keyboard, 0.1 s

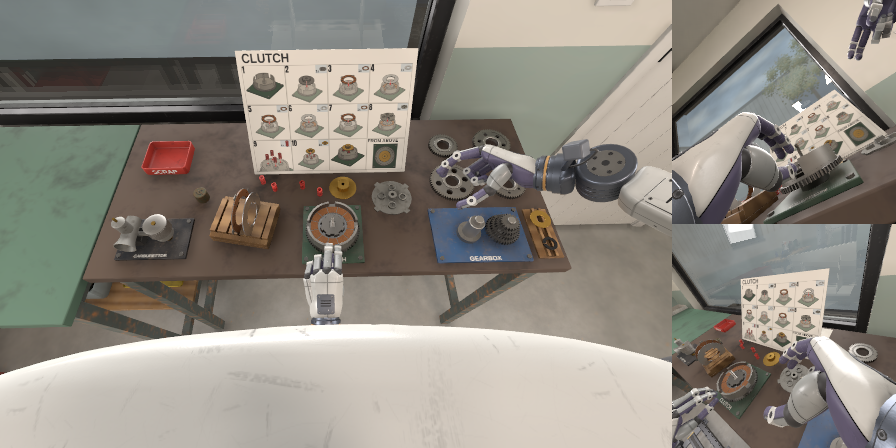R 230 490 347, -74 64 -21, -28 0 96, 65, tips 15 7 125, 24 87 126, 6 87 126, -10 40 66, -21 39 60. L -6 625 261, 1 35 94, 3 94 -35, 13, tips 15 -33 124, 24 -60 126, 6 -60 125, -10 -40 64, -22 -39 57. Base. Head -1 62. Camera 692, 0 88 47, 100 0 0

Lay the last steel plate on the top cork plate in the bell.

L> x1 ring 0 0 1
